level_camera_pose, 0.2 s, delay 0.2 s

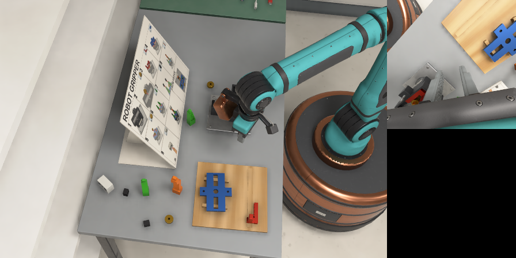R 176 1124 673, 0 100 1, -56 0 -83, 32. Camera 2082, 1 85 52, 100 -2 0
R544781418500600501444500417032

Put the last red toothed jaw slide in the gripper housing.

R546787388499600500408499460032
